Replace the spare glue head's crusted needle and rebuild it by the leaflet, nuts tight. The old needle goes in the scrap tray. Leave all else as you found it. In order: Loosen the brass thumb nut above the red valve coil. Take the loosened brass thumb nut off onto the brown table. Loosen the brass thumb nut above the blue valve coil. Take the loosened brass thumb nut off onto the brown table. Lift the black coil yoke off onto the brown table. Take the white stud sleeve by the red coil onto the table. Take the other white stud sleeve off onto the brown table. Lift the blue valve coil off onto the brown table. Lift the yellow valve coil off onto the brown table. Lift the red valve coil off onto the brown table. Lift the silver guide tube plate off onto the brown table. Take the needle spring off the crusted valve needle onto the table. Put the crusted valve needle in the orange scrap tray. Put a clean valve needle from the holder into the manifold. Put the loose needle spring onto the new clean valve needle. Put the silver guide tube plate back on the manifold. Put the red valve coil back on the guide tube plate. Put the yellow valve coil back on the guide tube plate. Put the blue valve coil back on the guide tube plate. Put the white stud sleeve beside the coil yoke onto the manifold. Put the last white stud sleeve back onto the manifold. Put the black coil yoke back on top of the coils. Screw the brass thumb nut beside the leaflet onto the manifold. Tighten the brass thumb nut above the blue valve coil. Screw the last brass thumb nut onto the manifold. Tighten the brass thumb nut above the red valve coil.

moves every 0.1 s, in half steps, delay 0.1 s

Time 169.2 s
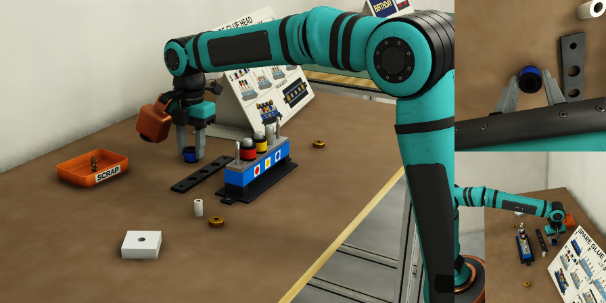C522 R480640583500600500585500447033

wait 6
R502496497
hold
hold
R501476498
R502452497
R506414495
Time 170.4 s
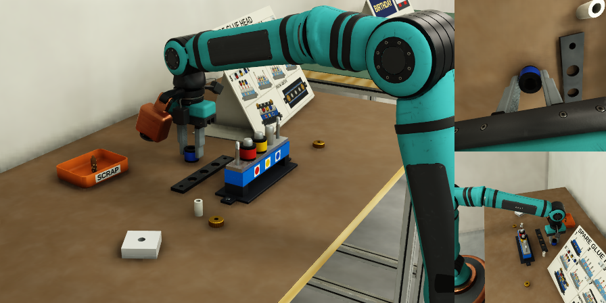C522 R480638583500600500585500447033

R517386491
R535372484
R557374475
R582396464
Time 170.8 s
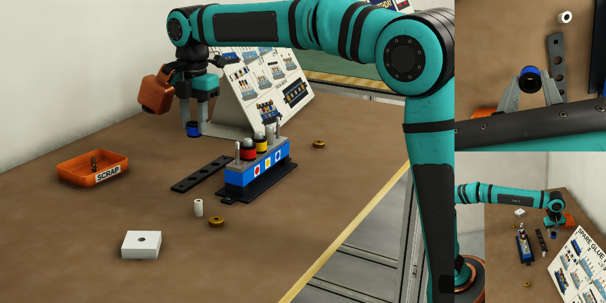C522 R484619581500600500585500447033

R603422457
R620452451
R628474447
R632490445
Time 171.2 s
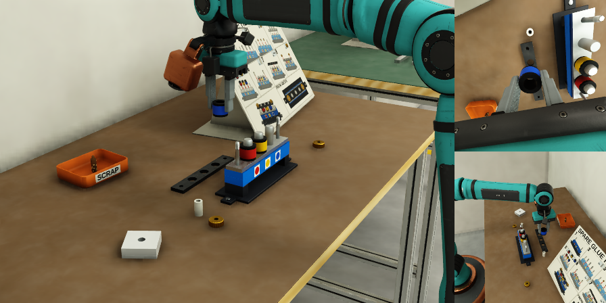C522 R499610575500600500585500447033

R628498447
R607506455
R579510465
R546510479
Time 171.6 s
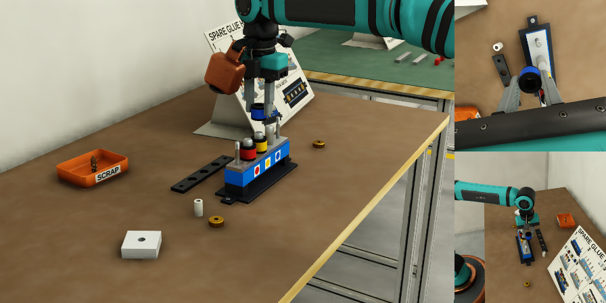C522 R519610567500600500585500447033

hold
hold
hold
hold
R502502497
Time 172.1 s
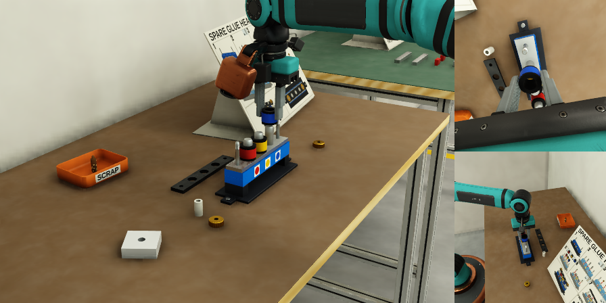C522 R523611565500600500585500447033

R502510497
R501522498
R500532497
R500542497
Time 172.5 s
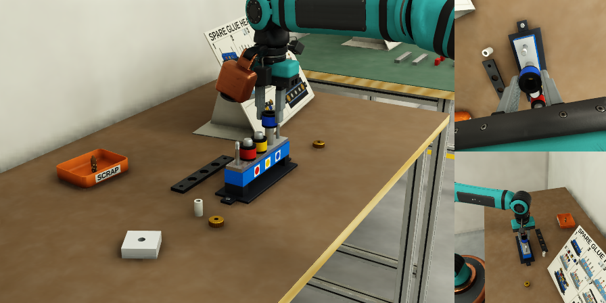C522 R523614565500600500585500447033

R500550497
R502546497
R501534498
R502518497
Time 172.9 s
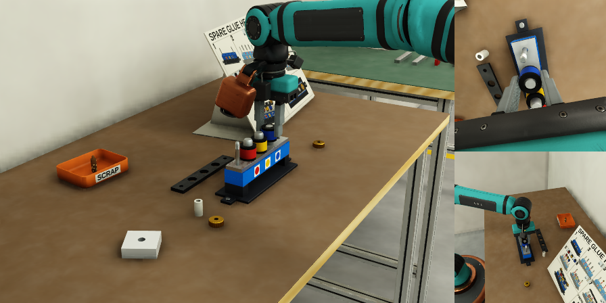C522 R523622565500600500585499447033

hold
hold
hold
R501498498500500500515
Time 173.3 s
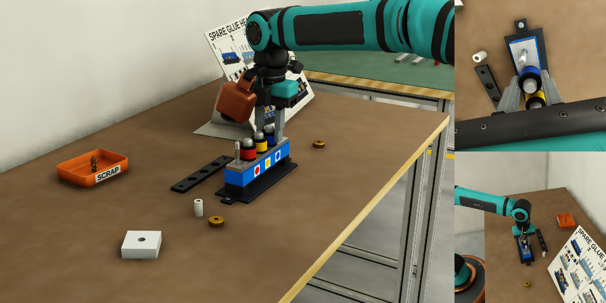C522 R523623565500600500585500447033

hold
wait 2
R501494498
R501476498
R501456498
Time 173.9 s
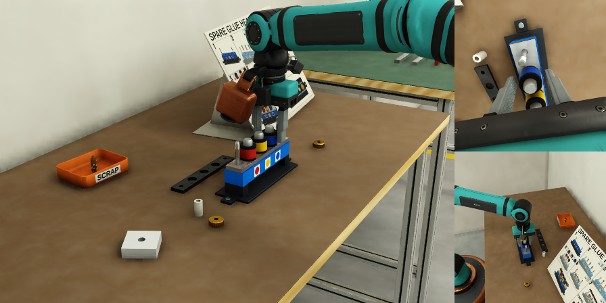C522 R523623565500600500585500447048

R497442500
R491440508
R472452537
R451472568500500500482
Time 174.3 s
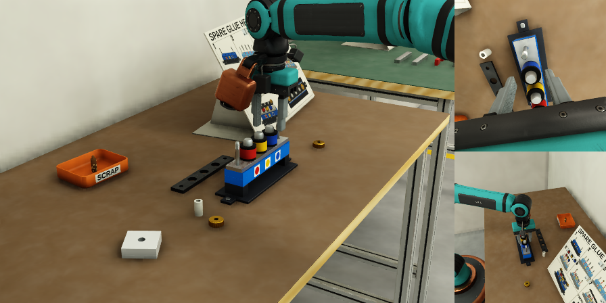C522 R522615566500600500585500447048

R433500592
R428530598
R441568581
R458596559
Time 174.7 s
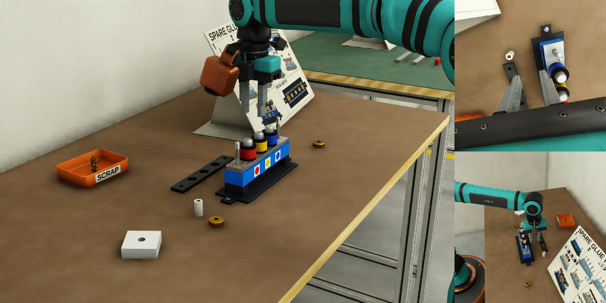C522 R512615580500600499585499447030

R477598533
R490580513
R498548503
hold
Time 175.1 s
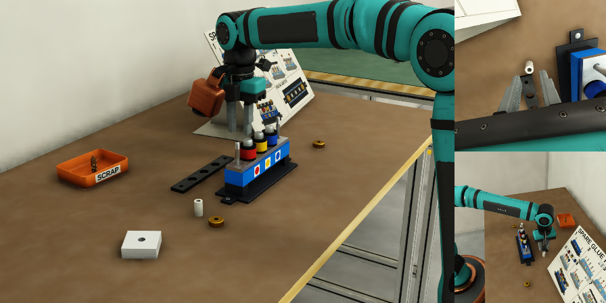C522 R508629587500600499585499447030

hold
hold
hold
R502510497
R502522497
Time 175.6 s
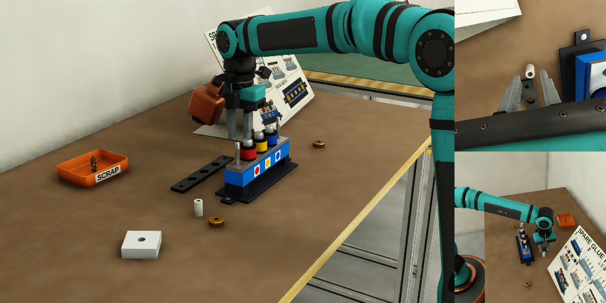C522 R508632587500600500585500447030

R501536496
R500538497
R500530497
R501520498
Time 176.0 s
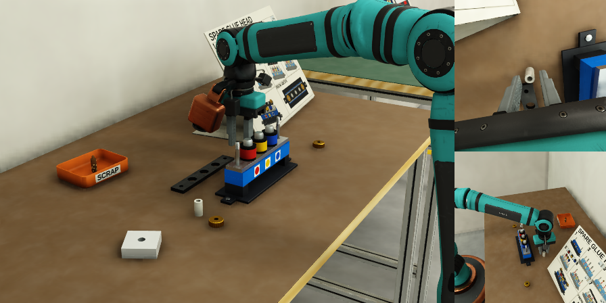C522 R508637587500600500585500447030

hold
hold
hold
R501498498500500500470
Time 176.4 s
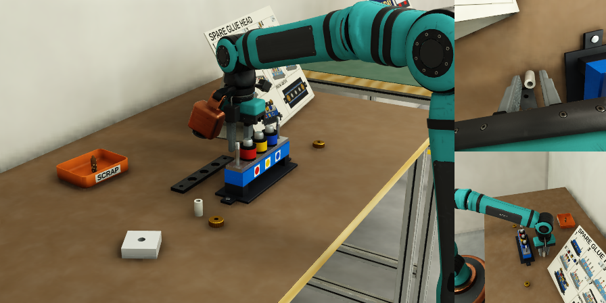C522 R508640587500600500585500447030

hold
hold
hold
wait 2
R500480497
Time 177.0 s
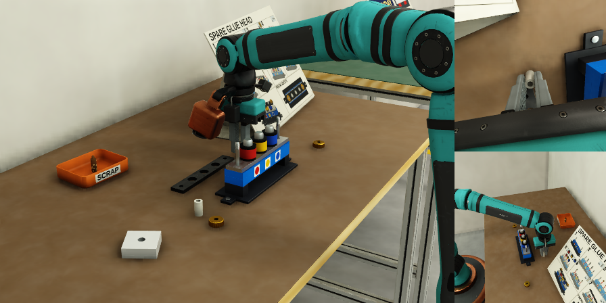C522 R508640587500600499585500447015

R502458497
R504424495
R506396495
R513378490
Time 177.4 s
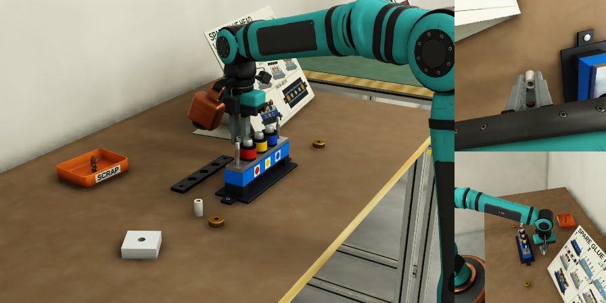C522 R508633586500600499585500447015

R522372484
R541380473
R559398462
R582432449
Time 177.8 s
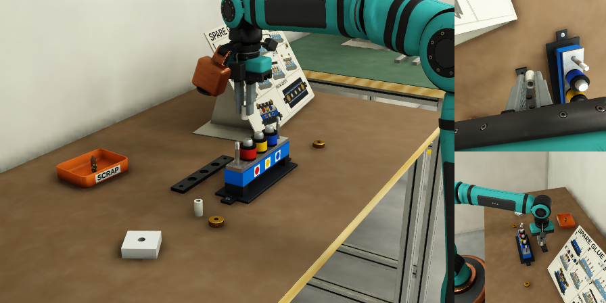C522 R513611583500600500585500447015

R593466440
R584494446
R564508458
R535510477
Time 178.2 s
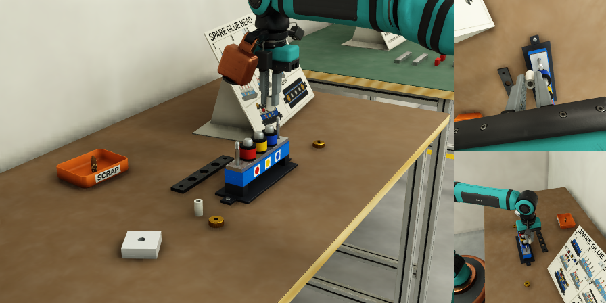C522 R527608574500600500585500447015

R517506488
hold
R502496497
hold
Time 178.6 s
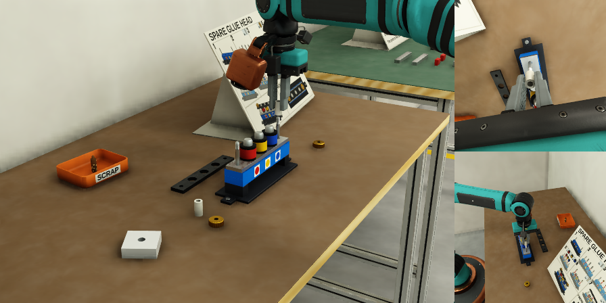C522 R529609573500600499585499447015

hold
R501504498
R501514498
R501528498
R500538497
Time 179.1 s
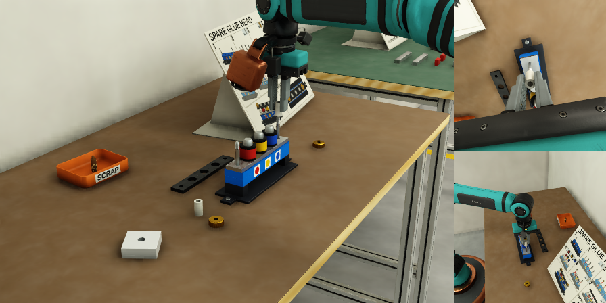C522 R529611574500600499585500447015

R501550496
R501558496
R502554497
R502540497502500501500
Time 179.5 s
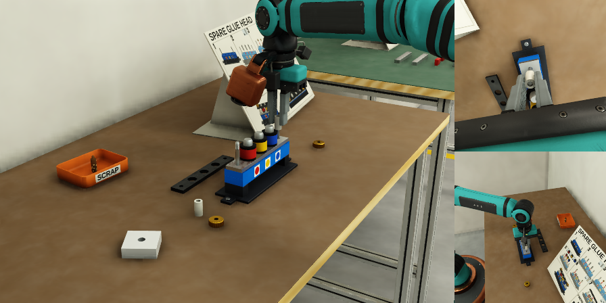C522 R528620573500600499585499447015

R502522497
hold
R501500498
hold
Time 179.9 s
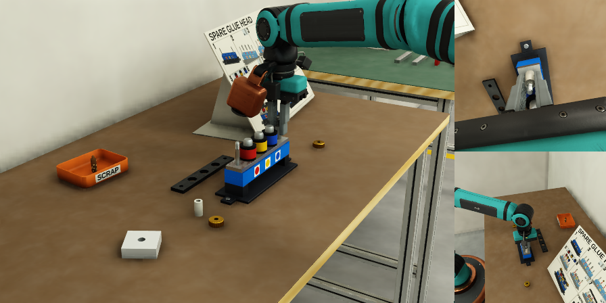C522 R529623573500600500585500447015

hold
hold
R501498498500500500515
hold
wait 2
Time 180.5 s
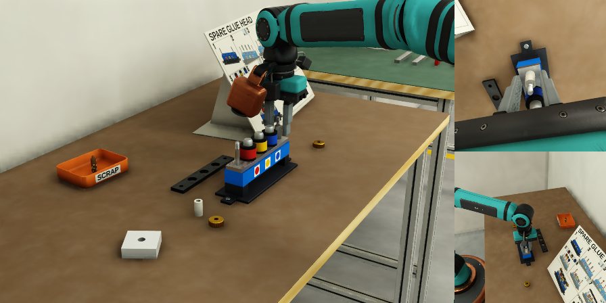C522 R529623573500600500585500447030

R501494496
R502476497
R499452494
R492424487
R480412470
R458424440
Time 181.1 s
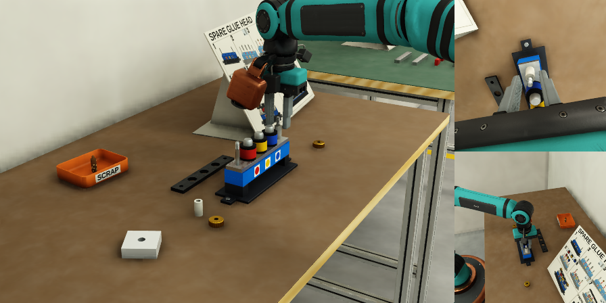C522 R528616572500600500585500447030

R436450409
R421476390
R415492380
R414500379
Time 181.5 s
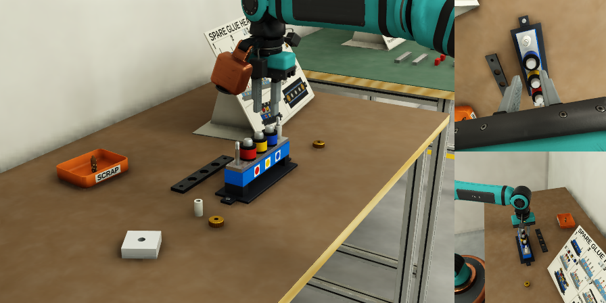C522 R519608561500600500585500447030

R412508378
R414516379
R414526379
R417540384
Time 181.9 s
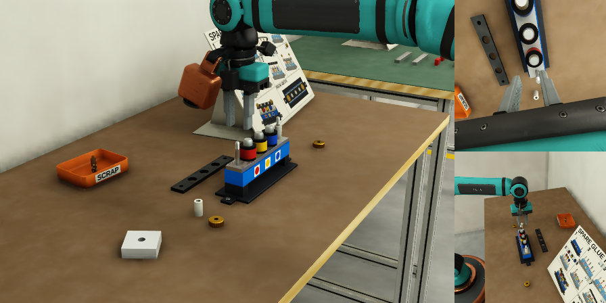C522 R503609539501600500585500447030

R421556390
R431580405
R444596422
R463596447
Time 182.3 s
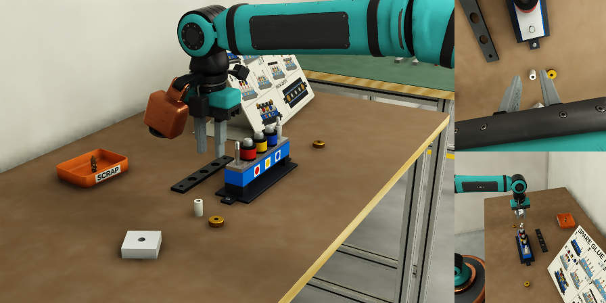C522 R490619522501600501585500447030

R481582468
R494552488
hold
hold
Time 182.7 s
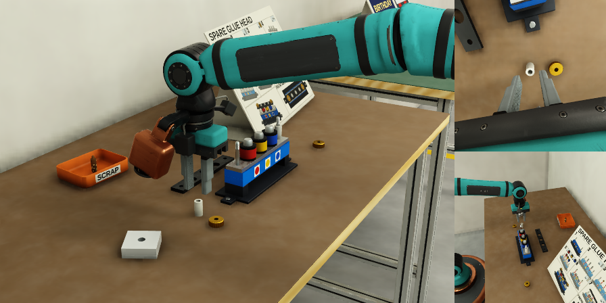C522 R486632517500600500585500447030

hold
R501498498
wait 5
R503512500
R503524500
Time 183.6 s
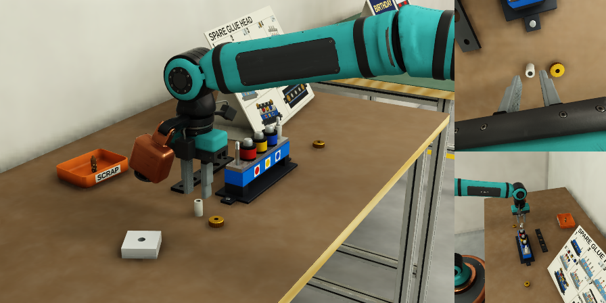C522 R486633517500600500585500447030

R503536500
R503540500
R503532500
R501520498
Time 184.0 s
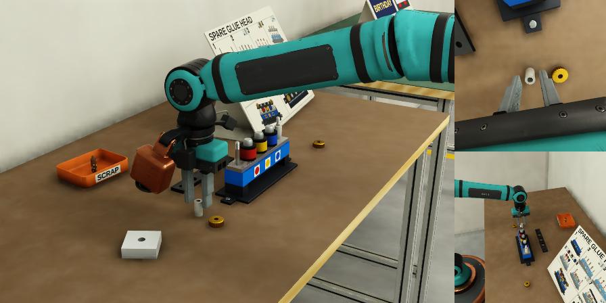C522 R486639517500600500585500447030

hold
R501502498
hold
R503498500500500500470
hold
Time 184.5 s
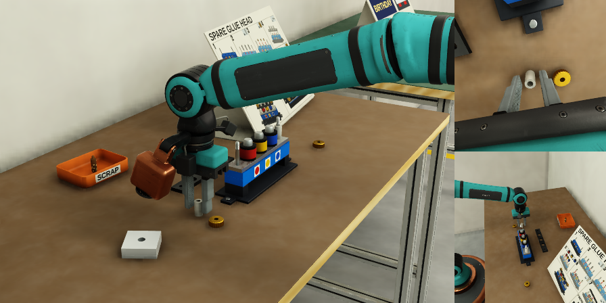C522 R486640517500600500585500447030

hold
hold
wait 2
R501480498
R501458498
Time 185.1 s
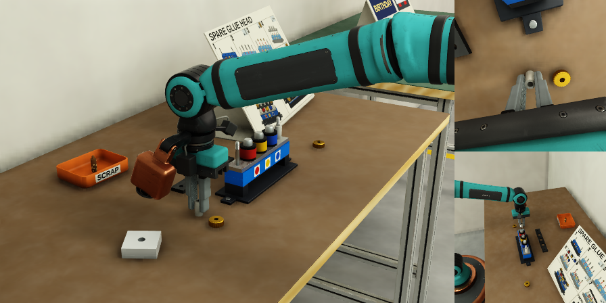C522 R486640517500600500585500447015

R503420502
R506392505
R513372512
R523370523
